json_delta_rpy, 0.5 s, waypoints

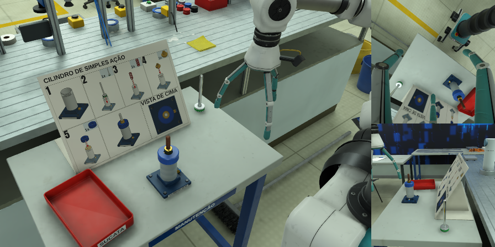R 378 -217 209, 0 0 -100, 0 100 0, 175, tips 0 -96 200, 83 48 200, -83 48 200. Camera -2 392 742, 55 -53 -64, -68 -74 2

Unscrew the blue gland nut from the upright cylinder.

{"arm": {"position": {"x": 12.8, "y": 27.8, "z": -1.4}, "rotation": {"roll": 0.1, "pitch": 0.1, "yaw": 1.0}, "grip": 0.88, "thumb": {"thumb_x": 0.0, "thumb_y": 13.5, "thumb_z": 0.1}, "index": {"index_x": -11.2, "index_y": -6.7, "index_z": 0.1}, "middle": {"middle_x": 11.3, "middle_y": -6.7, "middle_z": 0.1}}}
